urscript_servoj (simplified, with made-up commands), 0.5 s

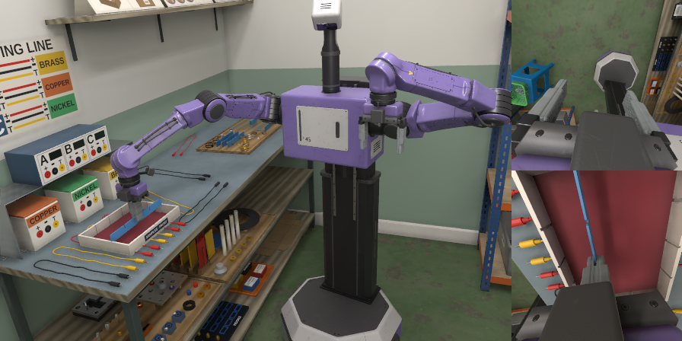R joints 111 11 -22 47 39 -78 -15, 629 -445 59, -1 -1 -100, 19 -98 1, 2. L joints 152 77 66 130 0 -142 111, 317 281 302, 0 0 -100, 0 -100 0, 94. Torso joints 711. Base. Camera 1433 673 714, -74 -56 -37, -57 82 -8
right: servoj([1.9331, 0.1958, -0.3806, 0.8199, 0.6867, -1.3532, -0.2606])
right: rq_move(248)
left: servoj([2.6532, 1.3474, 1.1594, 2.2605, -0.0029, -2.4748, 1.9383])
left: rq_move(0)
set_torso([0.711])
set_base([0.000, 0.000, 0.0000])

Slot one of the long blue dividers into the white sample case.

right: servoj([1.8971, 0.2020, -0.3711, 0.8177, 0.6859, -1.3095, -0.2754])
right: rq_move(254)
set_base([0.000, 0.000, 0.0002])
